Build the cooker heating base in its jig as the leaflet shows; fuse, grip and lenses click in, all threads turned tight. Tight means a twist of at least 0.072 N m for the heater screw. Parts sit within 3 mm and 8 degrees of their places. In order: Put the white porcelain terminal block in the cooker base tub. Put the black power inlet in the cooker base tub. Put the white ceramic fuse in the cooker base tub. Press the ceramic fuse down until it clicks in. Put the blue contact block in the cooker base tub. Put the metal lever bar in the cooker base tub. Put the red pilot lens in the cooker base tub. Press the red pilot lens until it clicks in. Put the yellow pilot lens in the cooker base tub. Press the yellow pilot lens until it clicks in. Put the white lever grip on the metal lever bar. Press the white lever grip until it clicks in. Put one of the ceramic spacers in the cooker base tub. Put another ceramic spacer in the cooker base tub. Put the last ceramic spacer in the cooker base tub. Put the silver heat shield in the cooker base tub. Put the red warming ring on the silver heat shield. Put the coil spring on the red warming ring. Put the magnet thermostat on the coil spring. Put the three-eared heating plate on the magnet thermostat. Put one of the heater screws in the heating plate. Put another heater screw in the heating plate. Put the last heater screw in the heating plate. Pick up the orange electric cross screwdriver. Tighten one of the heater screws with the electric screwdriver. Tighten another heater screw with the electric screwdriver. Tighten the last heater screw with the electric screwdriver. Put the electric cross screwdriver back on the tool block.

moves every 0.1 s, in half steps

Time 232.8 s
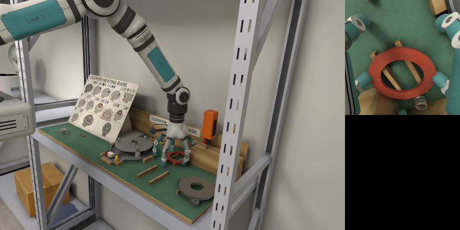C517 R513609457500600500550500587144t500422647i574476647m534545646r438586638l445482647e451475418

hold
Rm496499500l506503500
Rm504508500l495499501
Rm506510500l489498500
Rm507509500l489497500
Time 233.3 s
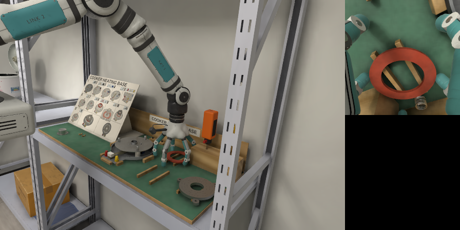C517 R513609457500600500550500587150t500422647i574476647m538553647r438586638l439481647e451475418

Rl492497499
Rm502501500l498499499
Rm500499500
Rl501500500
Rl501500500
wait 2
R500492500
